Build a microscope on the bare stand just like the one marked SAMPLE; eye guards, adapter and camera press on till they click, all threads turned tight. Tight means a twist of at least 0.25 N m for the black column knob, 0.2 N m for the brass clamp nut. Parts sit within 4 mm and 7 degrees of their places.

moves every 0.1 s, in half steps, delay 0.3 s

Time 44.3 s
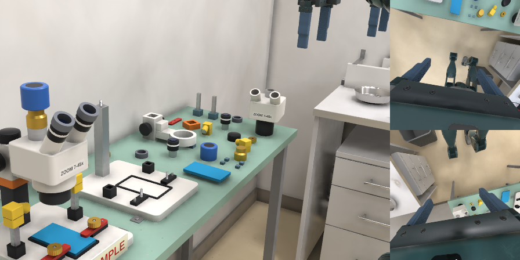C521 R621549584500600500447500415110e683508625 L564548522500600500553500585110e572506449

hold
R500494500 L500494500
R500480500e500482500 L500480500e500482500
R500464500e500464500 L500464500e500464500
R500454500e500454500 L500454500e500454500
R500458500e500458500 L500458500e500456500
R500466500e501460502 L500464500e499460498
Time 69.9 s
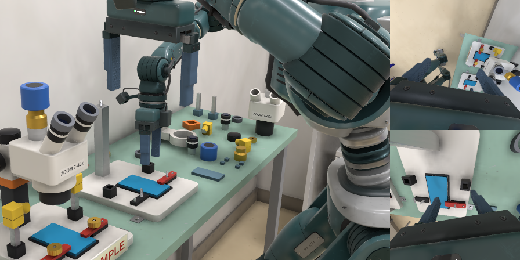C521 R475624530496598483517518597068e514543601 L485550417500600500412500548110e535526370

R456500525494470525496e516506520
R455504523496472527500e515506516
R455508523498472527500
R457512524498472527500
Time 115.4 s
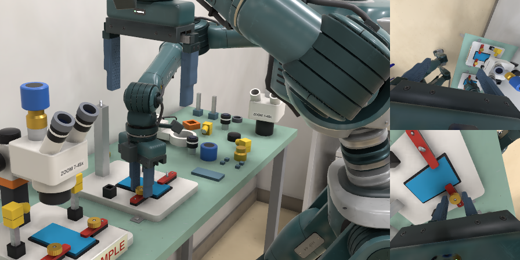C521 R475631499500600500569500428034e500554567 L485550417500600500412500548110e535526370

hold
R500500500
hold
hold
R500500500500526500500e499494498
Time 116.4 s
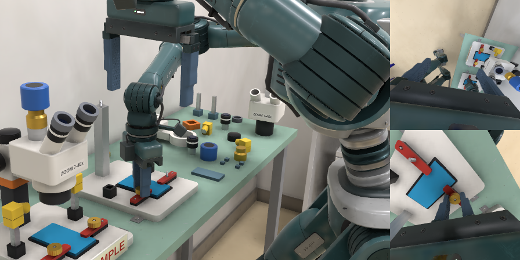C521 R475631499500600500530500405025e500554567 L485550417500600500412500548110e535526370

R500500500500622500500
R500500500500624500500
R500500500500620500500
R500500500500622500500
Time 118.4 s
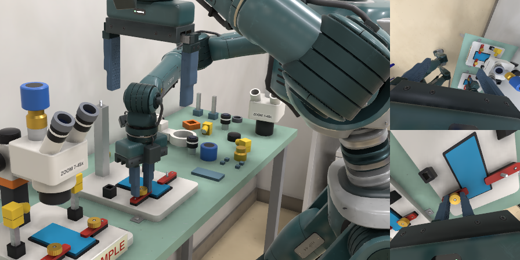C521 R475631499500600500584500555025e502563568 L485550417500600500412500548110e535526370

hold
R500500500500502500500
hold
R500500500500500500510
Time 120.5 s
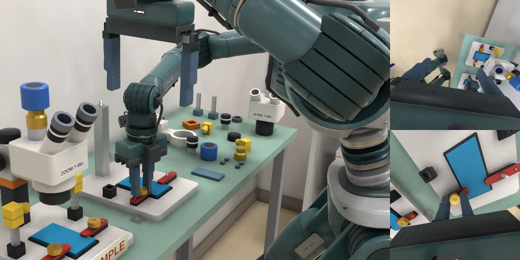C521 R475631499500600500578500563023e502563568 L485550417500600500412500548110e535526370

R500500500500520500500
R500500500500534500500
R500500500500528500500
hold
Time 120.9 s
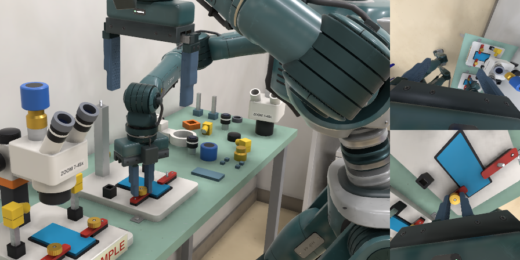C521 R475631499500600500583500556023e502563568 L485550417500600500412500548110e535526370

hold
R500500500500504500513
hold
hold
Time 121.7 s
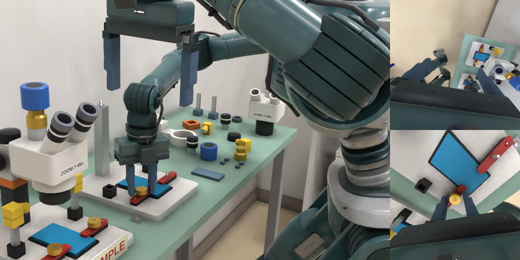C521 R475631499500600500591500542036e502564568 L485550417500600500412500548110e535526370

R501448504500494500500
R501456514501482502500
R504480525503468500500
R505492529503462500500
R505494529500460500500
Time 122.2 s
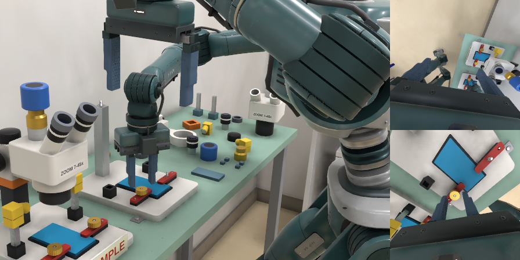C521 R475624500499600500588501548036e502560570 L485550417500600500412500548110e535526370

R505496529500460500500
R505496529503462500500
R505494529503462500500
R505494529503460500500
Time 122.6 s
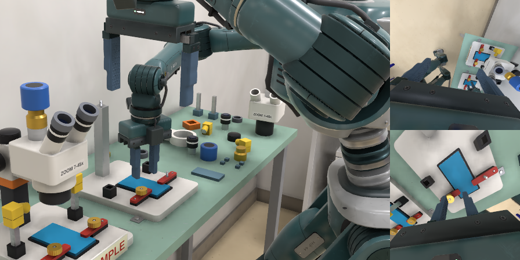C521 R476622506499600501571500571036e503558576 L485550417500600500412500548110e535526370

R505496529501460502500
R505496529501460502500
R504494530503460500500
R505494529503462500500
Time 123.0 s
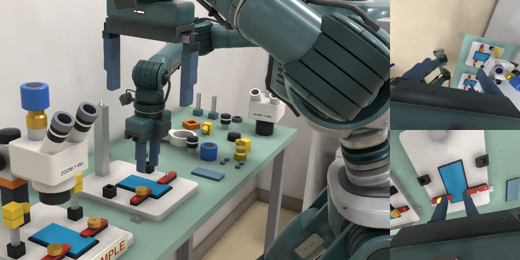C521 R478621512497600502547499588036e504556582 L485550417500600500412500548110e535526370

R505494529501462502500
R505496529501460502500
R505496529503460500500
R505494529503460500500
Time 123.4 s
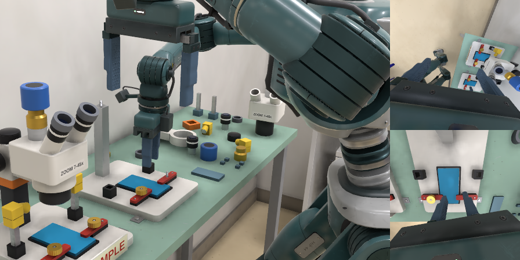C521 R478620519496600503520498598036e507554588 L485550417500600500412500548110e535526370

R504494527502462499500
R505494529502462499500e514482527
R505496529503460500500
R504496527503460500500
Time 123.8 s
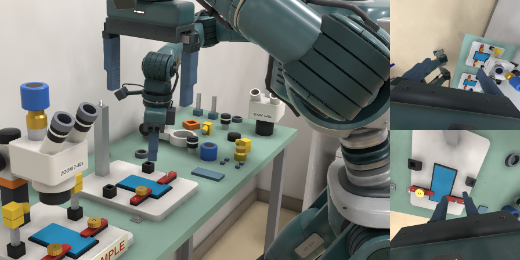C521 R479619525495600503491497600036e509552593 L485550417500600500412500548110e535526370

R501496527503460500500
R498498527503462500503
R492500525503462500500
R487502523503460500500
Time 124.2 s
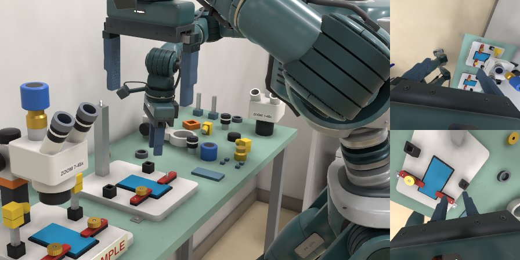C521 R480618531494600503463495593036e512549598 L485550417500600500412500548110e535526370

R482504522506460501500
R479506522506460501500
R477506519504460499500
R477506519503462500500
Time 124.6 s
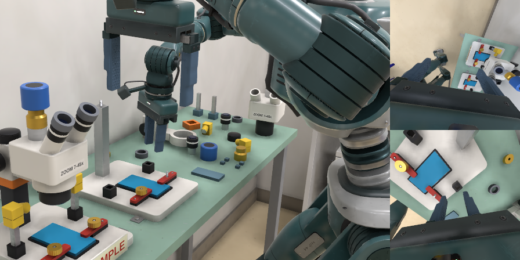C521 R478618536493600504438492578039e514549601 L485550417500600500412500548110e535526370

R478506520503462500500
R478508520504460499500
R479508519504460499500
R478506517504462502500
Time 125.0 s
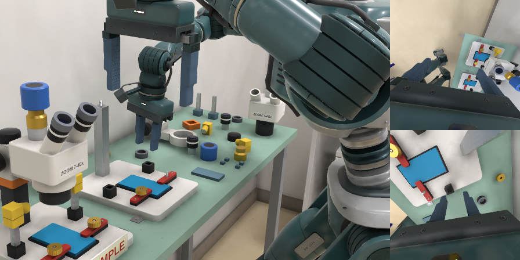C521 R473620540491600504418490557039e515549602 L485550417500600500412500548110e535526370

R478506520504462502500
R478506520504460499500
R478506520504460499500
R479506519504460499500e501494502
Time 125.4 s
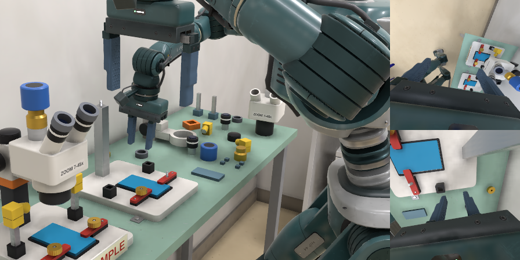C521 R468621544490599505405489530039e515549602 L485550417500600500412500548110e535526370

R478506520506460501500e500494500
R478506520506460501500e500498500
R478508517504462499500e500500500
R478508520506462498500
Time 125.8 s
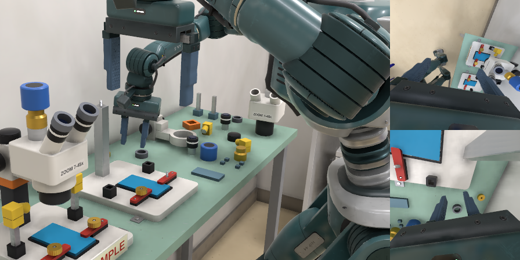C521 R463622549489599505401489501039e515548602 L485550417500600500412499548110e535525370

R478506520507462499500
R478506520506460501500
R479506519506460501500
R479506519506462498500
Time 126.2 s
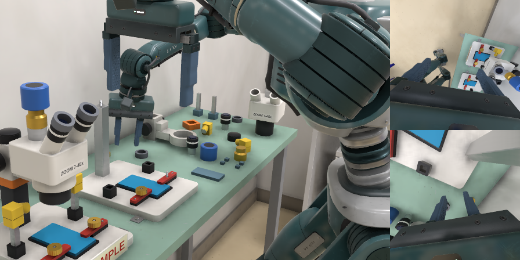C521 R459624553488599506404490473039e515548602 L485550417500600500412500548110e535526370

R477506519506462498500
R478506517504464499500
R487504510503476500500
hold
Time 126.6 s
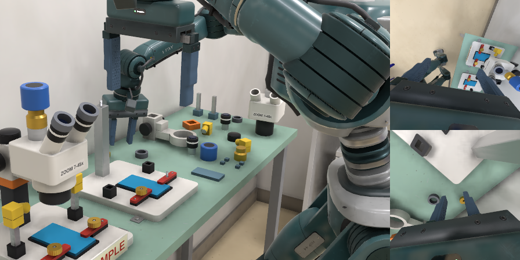C521 R454625557487599507416493446039e515548601 L485550417500600500412500548110e535526370

R500500500
hold
R498500501500498500500
R491502507503484500500
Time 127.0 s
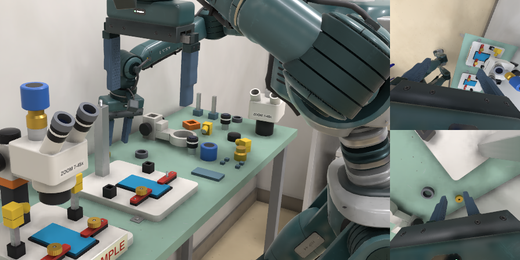C521 R452626558486599507422494437039e515549601 L485550417500600500412500548110e535526370

R482506517504470499500
R478508520506462498500
R478506520507460499500
R479506519506460501500
R479508519506462501500
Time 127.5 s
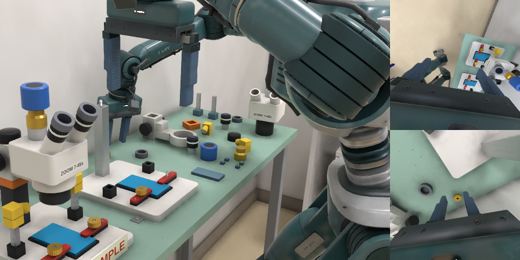C521 R450627561486599507432496427039e514549601 L485550417500600500412500548110e535526370

R484516515504472499500
R487520510503480500500
R494518505502488499500
R497508502
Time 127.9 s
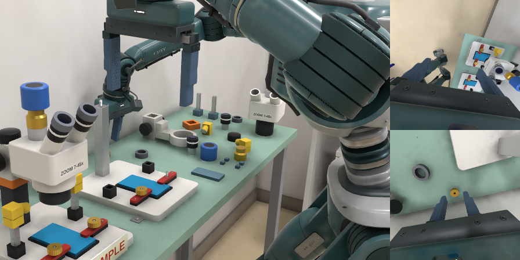C521 R445628565484598507455499411039e514550600 L485550417500600500412500548110e535526370

hold
hold
hold
hold
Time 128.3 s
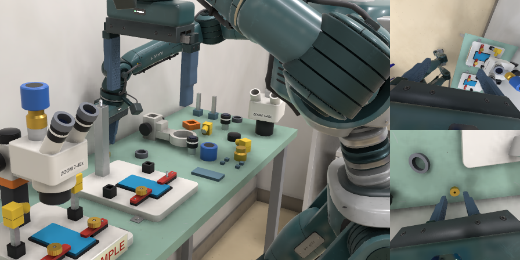C521 R444631566484599507462501408039e513552599 L485550417500600500412500548110e535526370

hold
R500514500
R498528501
R500536500
R498532501
R500520500
R500508500
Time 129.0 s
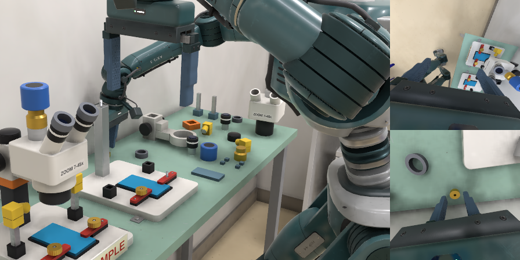C521 R444636566484599507462501408039e513554598 L485550417500600500412500548110e535526370

hold
R500500500501500502461
hold
hold
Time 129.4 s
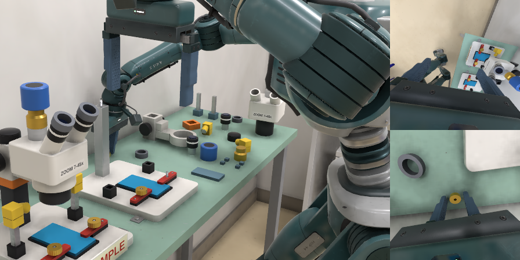C521 R444638566484599507462501408039e513556598 L485550417500600500412500548110e535526370

hold
hold
hold
R503474495500496500500
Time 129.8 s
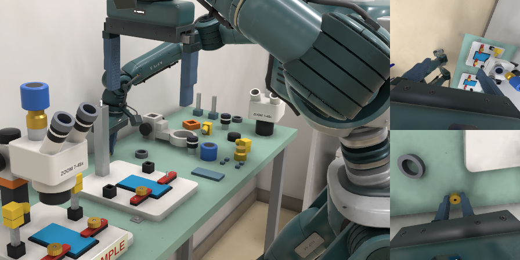C521 R444639566484598508462501408025e513556598 L485550417500600500412500548110e535526370

R511450488500492500500
R527452473499480498500
R543472458499468498500
R553480448499462498500e511478517
R554480446499460498500
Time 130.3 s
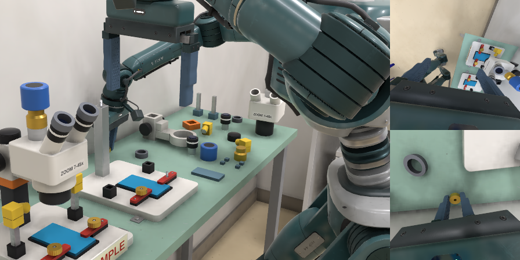C521 R445632564483598507466501406025e514552600 L485550417500600500412500548110e535526370

R554482446499460498500
R553482448502462499500
R553482448502462499500
R553482448499460498500
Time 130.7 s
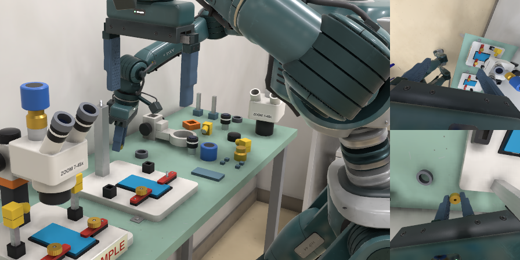C521 R456627553483599501493500400025e516548604 L485550417500600500412500548110e535526370

R554482449499460498500
R553482448499462498500
R553486448499462498500
R553488448500462500500
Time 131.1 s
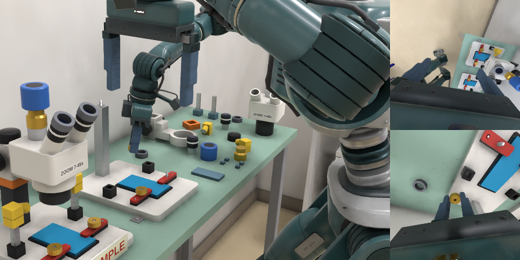C521 R468623542484599497522500403025e517545604 L485550417500600500412500548110e535526370

R554492446500462500500e488488484
R553498448498462501500
R542506459498470501500
R529512472498480501500
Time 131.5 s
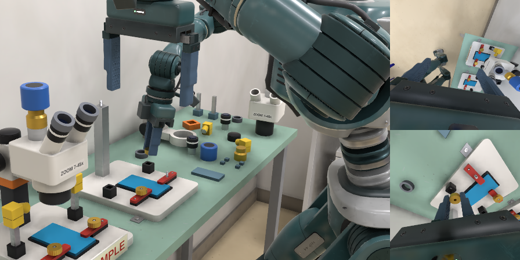C521 R479620531485599492549500413025e515544602 L485550417500600500412500548110e535526370

R515510483500488500500
R508506491
hold
hold
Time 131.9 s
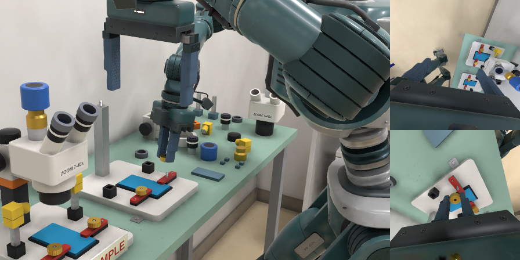C521 R487622523486598489565500424025e513544599 L485550417500600500412500548110e535526370

hold
hold
R500500500
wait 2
R500514500
R500528500
R500532500
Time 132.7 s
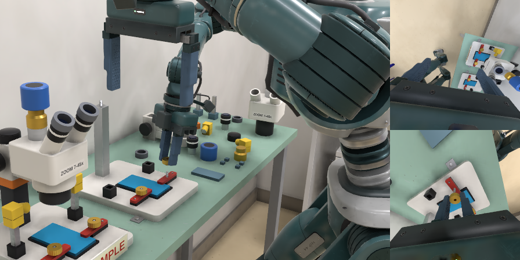C521 R488622523487598489566500425025e512545599 L485550417500600500412500548110e535526370

R500524500
R500514500
hold
R500500500
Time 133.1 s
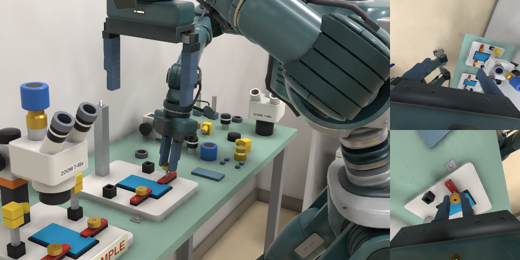C521 R488628523487599489566500425025e512548598 L485550417500600500412500548110e535526370

hold
hold
R500504500
R500510500
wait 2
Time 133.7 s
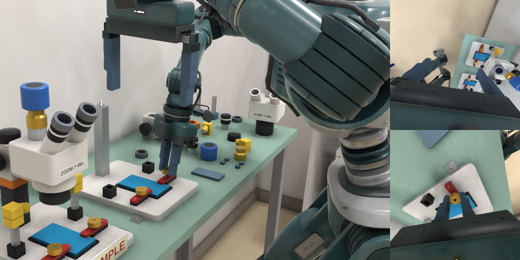C521 R488629523487598489566500425025e512548598 L485550417500600500412500548110e535526370

R500504500500498500510
hold
R500502500500500500500
hold
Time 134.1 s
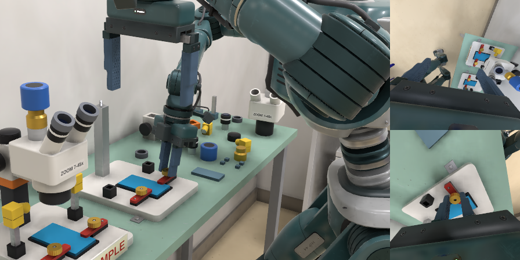C521 R488630523487598489566500425026e512549598 L485550417500600500412500548110e535526370

R500500500502500499500
R500500500513492487500
R498498501523484477500
R500498500518472481500
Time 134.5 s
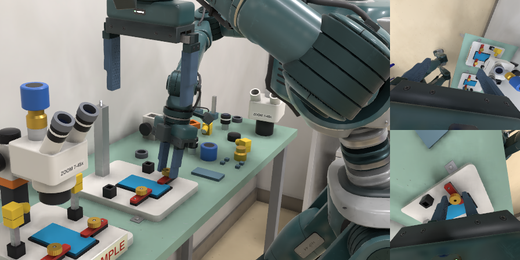C521 R488630523487599489566500425035e512549597 L485550417500600500412500548110e535526370

R500498500508466491500
R500500500503476498500
R500500500
R500500500500498500500
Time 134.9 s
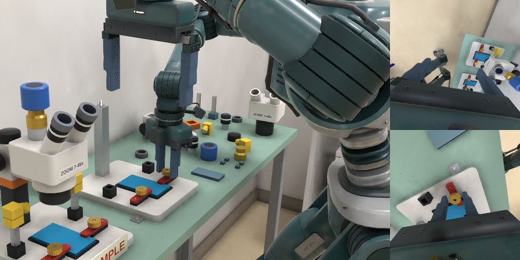C521 R488630523500600500579500438035e508547591 L485550417500600500412500548110e535526370

hold
hold
R500500500500500500465
hold
hold
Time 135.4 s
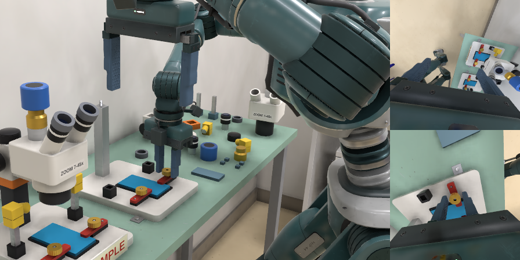C521 R488630523500600500581500442035e507547590 L485550417500600500412500548110e535526370

hold
R500500500500508500500
R500500500500548500500
R500500500500592500500
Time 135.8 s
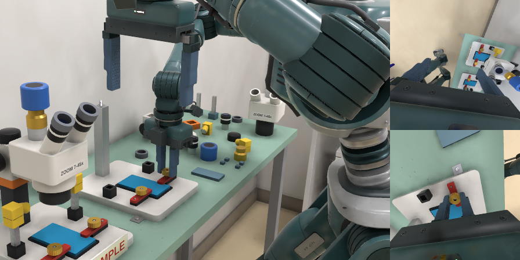C521 R488630523500600500581500442024e507547590 L485550417500600500412500548110e535526370

R500500500500614500500
R500500500500616500500
R500500500500618500500e501506502
R500500500501618502500
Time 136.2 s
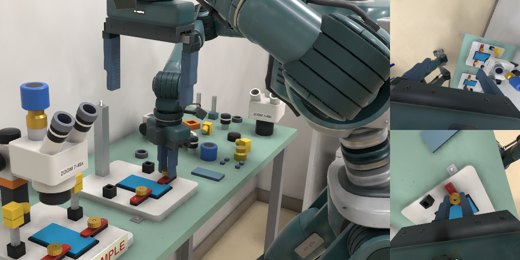C521 R488630523500600500549500413024e508549591 L485550417500600500412500548110e535526370

R500500500501618502500
R500500500500616500500
R500500500500616500500
R500500500500616500500
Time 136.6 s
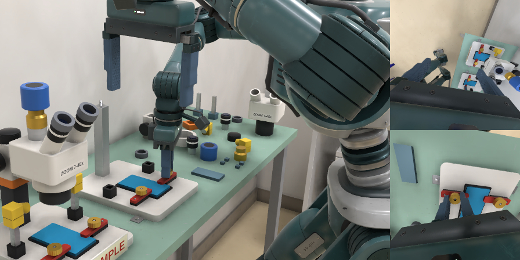C521 R488630523499600500466500406024e508551591 L485550417500600500412500548110e535526370

R500500500500618500500
R500500500500618500500
R500500500500618500500
R500500500500618500500e504508505
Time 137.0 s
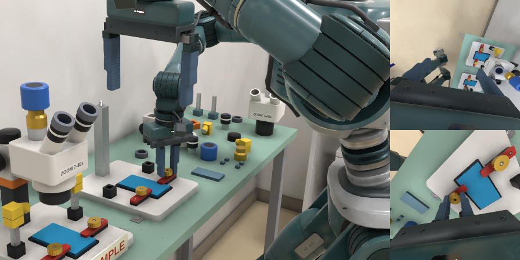C521 R488630522500600500407500464024e509554592 L485550417500600500412500548110e535526370

R500500500500616500500
R500500500500618500500
R500500500500618500500
R500500500500616500500
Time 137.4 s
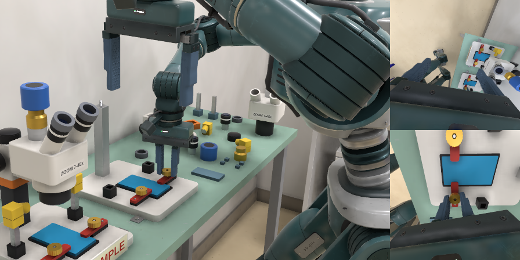C521 R488630522500600500412500547024e510557593 L485550417500600500412500548110e535526370

R500500500500618500500
R500500500500618500500
R500500500500618500500
R500500500501618502500e504514502
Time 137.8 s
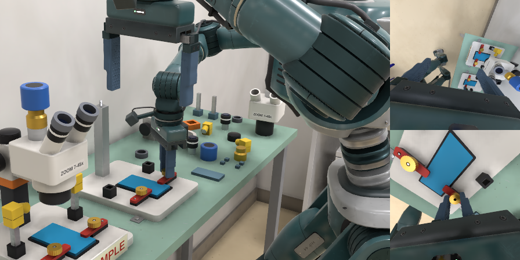C521 R488630522500600500478500598024e511561593 L485550417500600500412500548110e535526370

R498500501500616500500
R498500501500616500500
R498500501500618500500
R498500501500610500500
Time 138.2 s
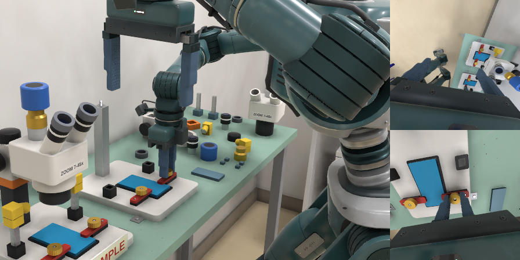C521 R488630522500600500560500580024e512565594 L485550417500600500412500548110e535526370

R498500501500572500500
hold
R498500501500504500500
hold
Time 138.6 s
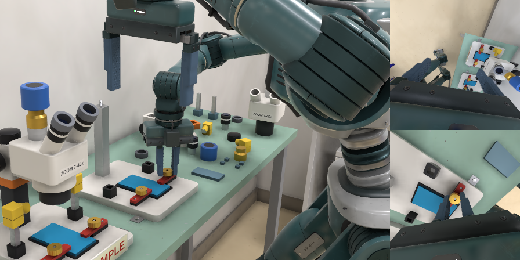C521 R488630522500600500599500513024e514569594 L485550417500600500412500548110e535526370

R498500501500500500510
R498500501500500500509
hold
R502500499
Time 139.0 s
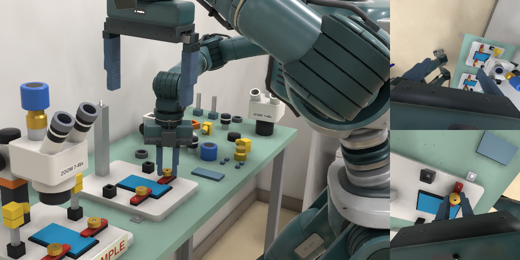C521 R488630522500600500600500508025e514569594 L485550417500600500412500548110e535526370

R502500499500490500500
R502500499500452500500e494484499
R502500499500410500500
R500500500500388500500
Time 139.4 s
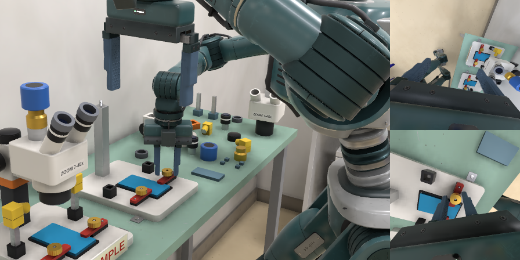C521 R488630523500600500600500509033e514569594 L485550417500600500412500548110e535526370

R500502500502382499500
R500500500500382500500
R500500500500384500500
R500498500500384500500e493478498
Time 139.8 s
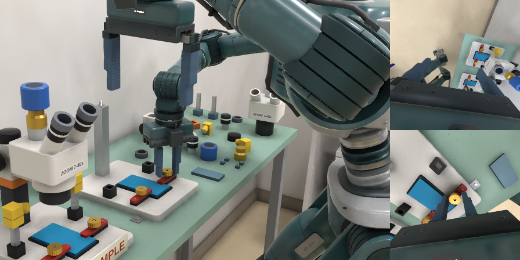C521 R488630523500600500574500567033e512565593 L485550417500600500412500548110e535526370

R500500500500382500500
R500500500500382500500
R502500499500382500500
R500500500500384500500e494478499
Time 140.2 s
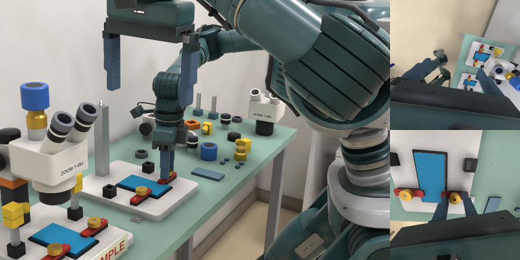C521 R488630523500600500498500600033e511561593 L485550417500600500412500548110e535526370

R500500500500382500500
R500500500500382500500
R500500500499382498500
R500500500500384500500
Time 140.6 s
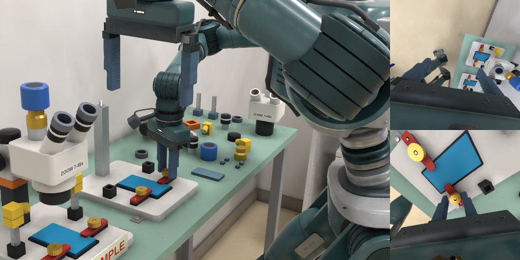C521 R488630523499600500423499564033e510557593 L485550417500600500412500548110e535526370

R500500500500382500500
R500500500500382500500e496480498
R500500500500382500500
R500500500500384500500
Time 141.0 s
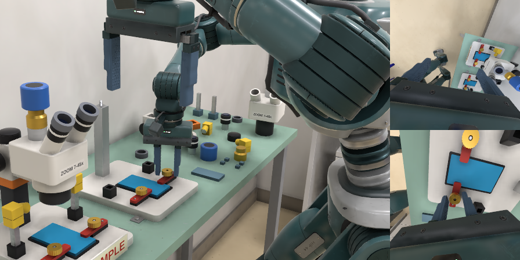C521 R488630522499600500401499484033e509554592 L485550417500600500412500548110e535526370

R500500500500382500500
R500498500500382500500
R500500500502390499467
R500500500502430499500
